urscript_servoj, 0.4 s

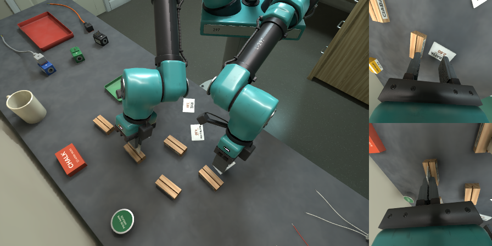R joints 6 55 72 -45 44 -26, 811 -401 866, 23 -21 -95, -72 62 -31, 1. L joints -26 83 34 -17 54 85, 843 -144 852, 26 -20 -94, -75 57 -33, 42. Camera 1085 -234 1412, -53 -5 -84, -9 100 0
servoj([0.1075, 0.9597, 1.2538, -0.7924, 0.7695, -0.4610]) # right
rq_move(252) # right
servoj([-0.4550, 1.4405, 0.5896, -0.2924, 0.9499, 1.4774]) # left
rq_move(140) # left

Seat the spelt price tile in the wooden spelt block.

servoj([0.1105, 0.9769, 1.2242, -0.7681, 0.7670, -0.4918]) # right
rq_move(255) # right
servoj([-0.4517, 1.4486, 0.6013, -0.2960, 0.9301, 1.4811]) # left
rq_move(216) # left
